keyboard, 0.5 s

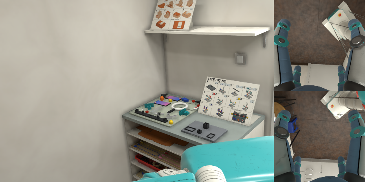R 118 626 483, 0 100 0, 100 0 6, 126, tips 0 -73 123, 72 0 123, 0 72 123, -72 0 123. L 467 671 392, 0 100 0, -100 0 -6, 126, tips 0 73 123, 73 0 123, 0 -73 123, -73 0 123. Base. Camera 961, -4 34 94, 99 11 0

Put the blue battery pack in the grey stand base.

L> r1 B -108 -9 4.7
